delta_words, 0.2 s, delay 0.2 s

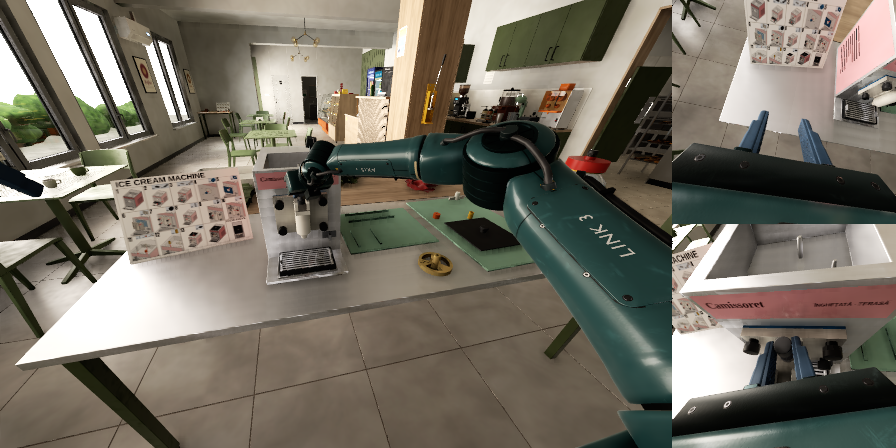R -101 246 604, -36 62 70, 89 0 45, 22. L -471 118 303, -13 77 63, 98 0 20, 43. Base. Camera 530, 0 50 86, 100 0 0

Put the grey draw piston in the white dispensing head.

R down 7 close 22 L right 0 B500500500
